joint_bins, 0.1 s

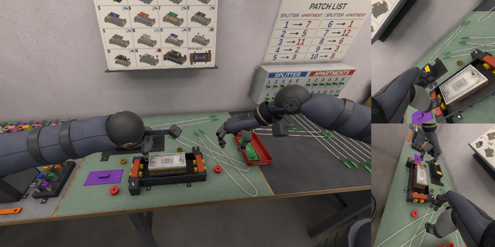R joints 89 91 -81 128 100 -59 -9, 407 -301 139, 0 0 -100, 70 71 1, 38, tips 15 21 124, 24 74 125, 6 74 125, -10 40 66, -22 39 60. L joints 92 19 -88 112 56 -88 77, 491 -27 123, 1 6 -100, -97 26 0, 29, tips 15 -25 124, 24 -70 125, 6 -69 125, -10 -40 66, -21 -39 59. Torso joints 645. Base. Head -20 39. Camera 131 -31 519, 73 -27 -63, -35 -94 0

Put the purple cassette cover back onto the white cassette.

128 129 128 128 129 128 127 100 128 128 128 128 128 128 128 128 128 128 128 128 128 128 128 128 127 128 127 128 128 128 69 128 130 129 128 128 128 128 128 129 128 128 128 128 128 128 128 128 128 128 128 128
